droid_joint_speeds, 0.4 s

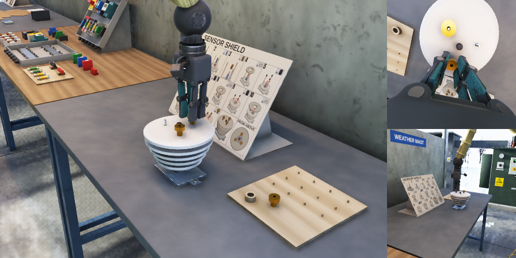R joints 132 -1 -17 113 35 -24 154, 659 -357 166, 0 0 -100, 29 96 0, 21. Torso joints 775. Camera -137 -812 555, 78 44 -43, 49 -87 0

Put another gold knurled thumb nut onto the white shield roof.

[0.04, 0.14, 0.11, 0.00, -0.43, 0.09, -0.69, 0.70, 0.000]
